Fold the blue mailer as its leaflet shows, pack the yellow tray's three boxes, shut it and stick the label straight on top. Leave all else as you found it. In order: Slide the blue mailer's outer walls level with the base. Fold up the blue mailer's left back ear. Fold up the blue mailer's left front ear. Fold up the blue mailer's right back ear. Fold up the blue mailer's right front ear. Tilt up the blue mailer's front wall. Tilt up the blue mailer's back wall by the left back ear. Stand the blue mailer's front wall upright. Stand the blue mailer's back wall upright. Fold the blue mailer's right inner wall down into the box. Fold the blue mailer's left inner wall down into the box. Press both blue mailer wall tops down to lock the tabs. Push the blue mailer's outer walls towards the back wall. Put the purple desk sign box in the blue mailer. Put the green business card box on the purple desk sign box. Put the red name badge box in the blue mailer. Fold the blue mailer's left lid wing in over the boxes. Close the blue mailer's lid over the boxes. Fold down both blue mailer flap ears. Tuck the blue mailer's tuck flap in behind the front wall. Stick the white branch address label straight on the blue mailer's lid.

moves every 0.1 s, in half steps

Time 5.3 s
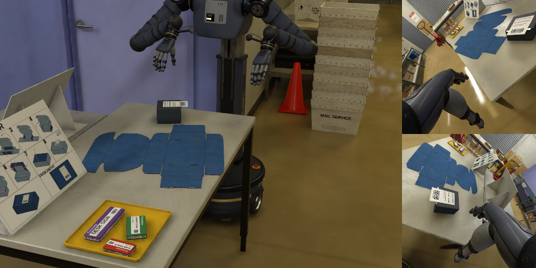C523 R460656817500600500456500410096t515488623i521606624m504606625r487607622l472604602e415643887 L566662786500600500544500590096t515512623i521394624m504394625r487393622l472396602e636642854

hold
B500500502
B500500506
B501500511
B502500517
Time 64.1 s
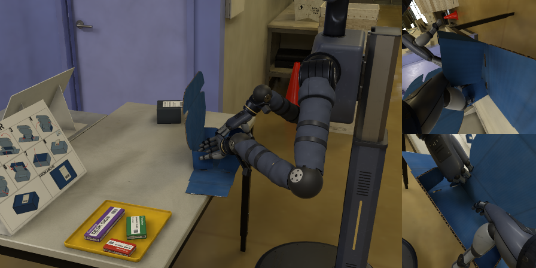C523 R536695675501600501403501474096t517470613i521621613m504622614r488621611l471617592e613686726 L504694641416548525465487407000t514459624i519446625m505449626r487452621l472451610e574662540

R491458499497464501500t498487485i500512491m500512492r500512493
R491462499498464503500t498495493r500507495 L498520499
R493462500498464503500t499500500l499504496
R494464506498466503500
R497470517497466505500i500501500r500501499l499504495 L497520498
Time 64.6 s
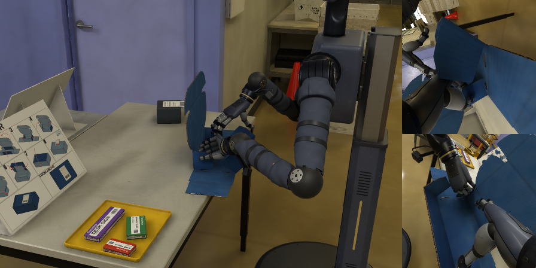C523 R534684675498600499417497444096t515463606i521629607m504630608r487631605l470623586e604681733 L504694641416548525465487407000t514459624i519446625m505449626r487452621l472451610e574662540

R511486548495466504500
R525502580495466501500
R533510597495466501500
R534512599496466502500
R534512599497466501500e572452575
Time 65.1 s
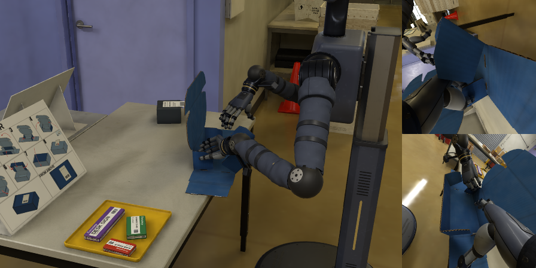C523 R542684698495600494440492420096t515463606i521630607m504630608r487631605l469625584e617672755 L504694641416548525465487407000t514459624i519446625m505449626r487452621l472451610e574662540

R535512598497466501500e568452561
R536514596496466502500
R538520592495470501500
R547538574488488505500
R557554553482506510500e620476494
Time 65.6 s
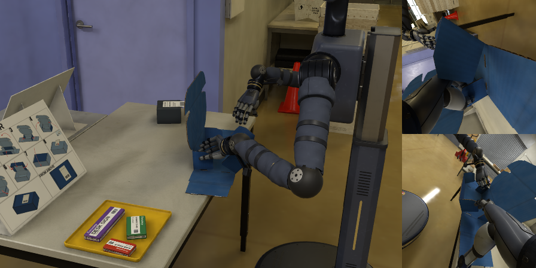C523 R554691720492599485458483411096t515463606i521630607m504630608r487631605l469625584e637659768 L504694642416548525465487407000t514459624i519446625m505449626r487452621l472451610e574662540

R564564541478514513500 Lt505472486m500507496
R562568537478516513500
R557574536478516513500
R553582532478516513500
R545588527478516513500
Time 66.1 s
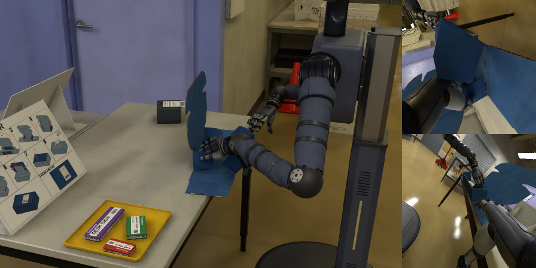C523 R569708729477592469450461422096t515463606i521630607m504630608r487631605l469625584e665659755 L504694641416548525465487407000t514459624i519446625m505449625r487452621l472451610e574662540

R536592521478516513500
R529594517478516513500
R525590513479514511500
R515556506489508507500
R503520502496502502500
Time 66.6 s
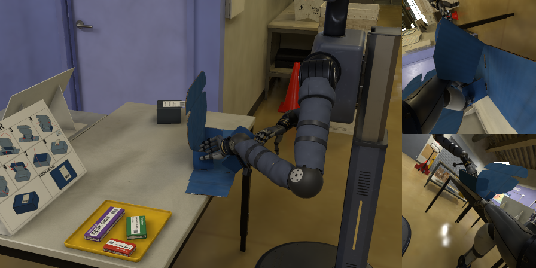C523 R577729732462582456446442438096t515463606i521630607m504630608r487631605l469625584e667669739 L504694641416548525465487407000t514459624i519446625m505449625r487452621l472451610e574662540

hold
R497500498501500498500
hold
hold
R488466477504510493500t500504504i500495504m500496504r500495504l501497504 L488508500497500482500
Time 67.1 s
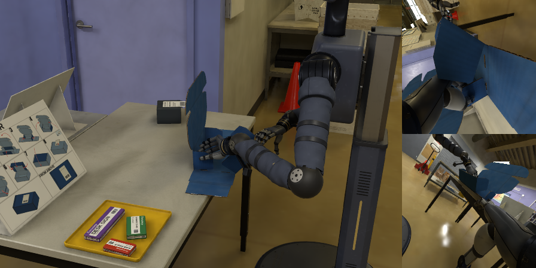C523 R576729732462582457445443439096t515463606i521630607m504630608r487631605l469625584e667669739 L504694642417549525465488407000t514459624i519446625m505449625r487452621l472451610e574662540

R479430450508520486500t500512510i500488510m500488510r500487510l502491510 L482496503493500468500
R474414438510524483500i500488510m500488510 L476494502494500464500t503473487i501518492m500508496
R474412438507526484500t500510507i500488509m500487509r500488509l502490510 L478498501494500464500
R476414439506526485500t500507504i500487508m500487508r500488508l501489509 L480500502494500464500
R474414442508524486500i500487508m500487507r500488507l500489508 L480502502494500464500r501505498
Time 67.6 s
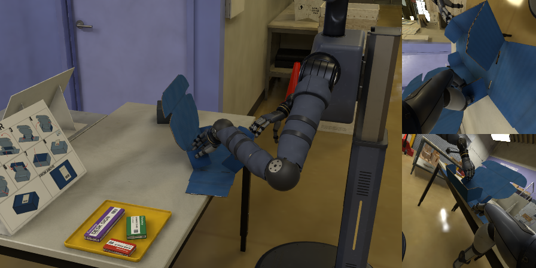C523 R570706716468591473425458449096t515478617i521612621m504612622r488613619l472610598e678659740 L500692642436573521462494408000t514459624i518446625m505449625r487452622l472451610e559658542

R460418458507522488500t500504502i500487506m500488504r500488504l500490507e488508505 L480502502494500464500
R444426481505522487500t500504502i500488503m500488502r500488502l500490506e461546488 L479504504494500464500
R426438503504520489500t500506504i500491502m500494501r500494501e426568496 L479506504495500465500
R414448512505518491500t500508504i500495500m500494500r500494500l500499501e397570509 L479506504494500466500
R409454500505516491500t500508504l500498501e375568507 L479508504493500465500
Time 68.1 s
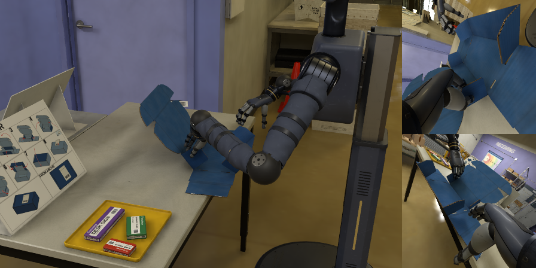C523 R552689714473595483413469462096t515486622i521597625m504598625r488599622l472599605e664670741 L495692643461590517461501408000t514459624i518446625m504449625r487452622l472451610e547657549

R409454481503514490500t500512503e360564496 L480508502494500466500
R417456455503514490500t501507502i500496501m500499500e357556478 L490508501497500477500
R429458435505514491500t501500500i500500501e361546459
R447464417505514491500t500503500i500501500e377536441
R465474407505514491500t500510501i500497500m500497500e395528426
